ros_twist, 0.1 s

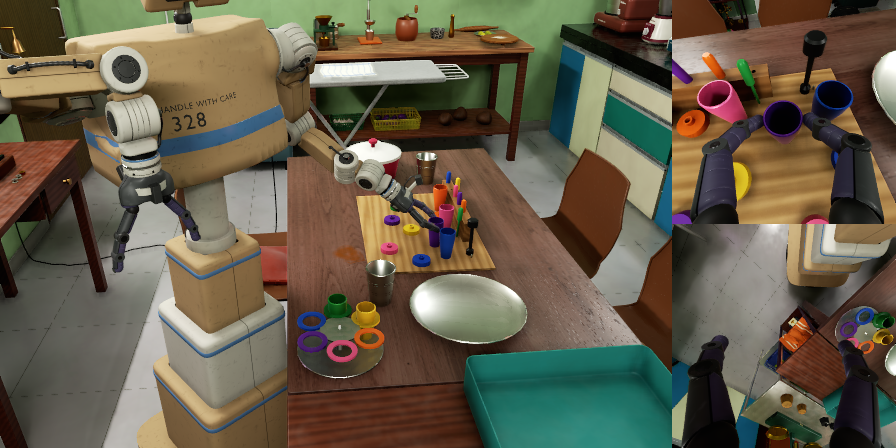R 309 -268 361, 0 0 -100, 0 100 0, 126, tips 0 -74 146, 0 74 147. L 271 561 81, 58 53 -62, 68 -74 0, 44, tips 0 30 146, 0 -30 147. Base. Camera 1178 -628 882, -65 59 -48, 68 74 -2

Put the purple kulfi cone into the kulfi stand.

right_twist: {linear: {x: 0.000, y: 0.000, z: 0.000}, angular: {x: 0.00, y: 0.00, z: 0.00}}
right_gripper: {position: 0.126}
right_thumb: {thumb_x: 0.000, thumb_y: 0.000, thumb_z: 0.000}
right_index: {index_x: 0.000, index_y: 0.000, index_z: 0.000}
left_twist: {linear: {x: 0.000, y: 0.000, z: 0.000}, angular: {x: 0.00, y: 0.00, z: 0.00}}
left_gripper: {position: 0.024}
left_thumb: {thumb_x: 0.000, thumb_y: -0.058, thumb_z: -0.022}
left_index: {index_x: 0.000, index_y: 0.094, index_z: -0.027}
cmd_vel: {linear: {x: 0.000, y: 0.000}, angular: {z: 0.00}}
